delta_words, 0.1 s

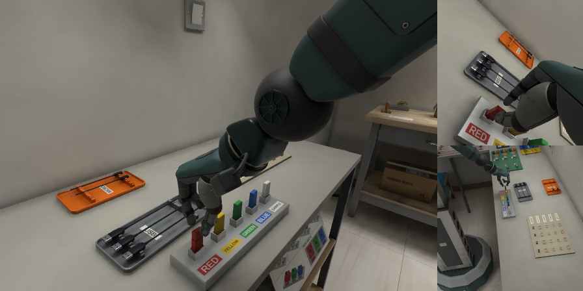R -21 246 317, -2 100 2, -72 -3 69, 5, tips 15 32 125, 15 62 126, 6 43 72. Base. Camera 328, 2 35 94, 100 -5 0

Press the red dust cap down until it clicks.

R up 1 tipaway 0t500500500i500500500m500501501 B500500500
